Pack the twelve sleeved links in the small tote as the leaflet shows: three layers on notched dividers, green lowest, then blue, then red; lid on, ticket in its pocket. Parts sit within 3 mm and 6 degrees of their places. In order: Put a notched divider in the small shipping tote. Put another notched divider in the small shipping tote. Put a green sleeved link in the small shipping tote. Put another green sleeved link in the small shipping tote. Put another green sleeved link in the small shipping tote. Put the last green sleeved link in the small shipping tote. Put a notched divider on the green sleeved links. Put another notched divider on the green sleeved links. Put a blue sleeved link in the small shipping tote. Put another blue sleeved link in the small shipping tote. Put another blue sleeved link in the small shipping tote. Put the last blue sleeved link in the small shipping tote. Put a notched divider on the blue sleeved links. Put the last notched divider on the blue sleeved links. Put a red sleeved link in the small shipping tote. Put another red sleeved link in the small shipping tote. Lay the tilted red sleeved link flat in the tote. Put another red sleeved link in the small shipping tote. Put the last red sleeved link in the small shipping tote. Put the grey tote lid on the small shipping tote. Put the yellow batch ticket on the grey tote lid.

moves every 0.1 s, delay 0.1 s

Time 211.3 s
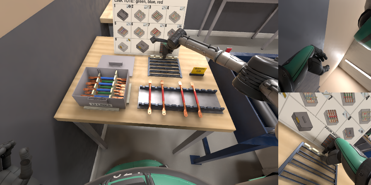C554 R537614406500600508504492600000t515537624i516554626m507543573r490540565l479539559e579554305 L432570261532438572589546500021t515471624i521436626m504435625r488435622l472433610e436569159 E490549

R500494500t501511496i502489496m500500497r500500497l501501497
R500489500m500500497r500500497
R500490500m500500497l500500498
Rt501510497m500500497r500500497l500500498
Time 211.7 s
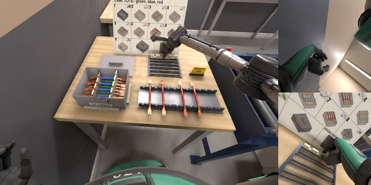C554 R537612406500600508504492600000t515538624i517554626m507543569r490540561l479540555e580553305 L432570261532438572589546500021t515471624i521436626m504435625r488435622l472433610e436569159 E490549

hold
Rm500500497r500501497l500501498
hold
Rm500500498l501499500
Rr500500499
hold
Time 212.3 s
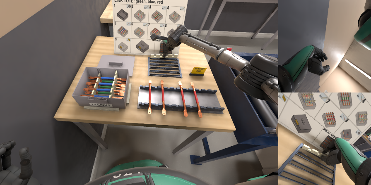C554 R537611406500600508504492600000t515538624i517554626m507544565r490541558l479539553e580553305 L432570261532438572589546500021t515471624i521436626m504435625r488435622l472433610e436569159 E490549

Rl501499501
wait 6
R499495499
R497489498500499500500e503493501
R492481494500496500500e507490501
R485477489500493500500
